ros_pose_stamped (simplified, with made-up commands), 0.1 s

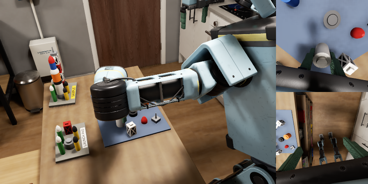R 432 2 344, 0 0 -100, 0 -100 0, 110. L 367 450 47, 0 1 -100, -93 -37 0, 39. Base. Camera -395 772 768, 71 -39 -58, -52 -85 -6
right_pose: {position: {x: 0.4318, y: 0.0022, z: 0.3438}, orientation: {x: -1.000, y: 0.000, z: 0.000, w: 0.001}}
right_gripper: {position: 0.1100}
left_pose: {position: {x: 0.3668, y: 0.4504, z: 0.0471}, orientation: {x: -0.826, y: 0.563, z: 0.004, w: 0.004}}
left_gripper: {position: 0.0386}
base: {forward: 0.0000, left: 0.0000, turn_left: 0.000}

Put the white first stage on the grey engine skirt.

right_pose: {position: {x: 0.4317, y: 0.0023, z: 0.3435}, orientation: {x: -1.000, y: -0.001, z: 0.000, w: 0.001}}
left_pose: {position: {x: 0.3668, y: 0.4504, z: 0.0531}, orientation: {x: -0.826, y: 0.563, z: 0.004, w: 0.004}}
left_gripper: {position: 0.0002}
base: {forward: 0.0000, left: 0.0001, turn_left: 0.000}
